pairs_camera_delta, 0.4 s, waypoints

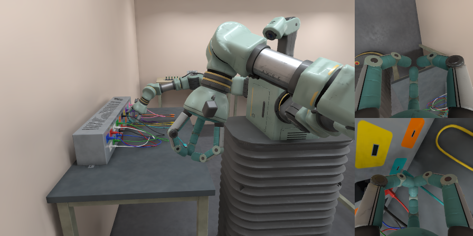R -291 28 1389, -54 80 24, 84 51 17, 0, tips 0 -5 131, 7 3 132, -7 3 132. L 23 82 466, -34 93 14, -86 -24 -45, 12, tips 0 14 132, 12 -7 132, -12 -7 133. Base. Camera 487, -2 -95 -30

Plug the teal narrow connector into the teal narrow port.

R: position x=-6 y=+1 z=+0 rotation rx=+0.1 ry=+0.1 rz=+0.1 grip=+15 thumb thumb_x=+0 thumb_y=+16 thumb_z=-14 index index_x=-24 index_y=-12 index_z=-24 middle middle_x=+22 middle_y=-12 middle_z=-24 | L: position x=+0 y=+0 z=+0 grip=+1 thumb thumb_x=+0 thumb_y=+0 thumb_z=+0 index index_x=+0 index_y=+0 index_z=+0 middle middle_x=+0 middle_y=+0 middle_z=+1 | base forward=+0 left=+0 turn_left=+0.0
